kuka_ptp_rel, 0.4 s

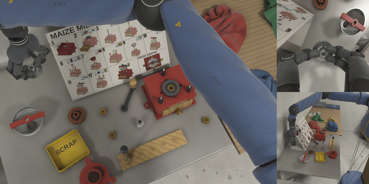R joints 96 1 -112 60 -70 19 46, 921 130 155, -2 9 -100, -26 96 9, 14, tips 0 -20 158, 15 16 161, -15 18 160. Torso joints 768. Base. Camera 249 66 1213, 35 -19 -92, -50 -86 -1

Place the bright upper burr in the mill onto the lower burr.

PTP_REL {A1 5.31, A2 0.24, A3 -1.22, A4 2.18, A5 -0.79, A6 4.51, A7 1.64}
GRIP(0.0)
SET_torso({t1 -3.9})
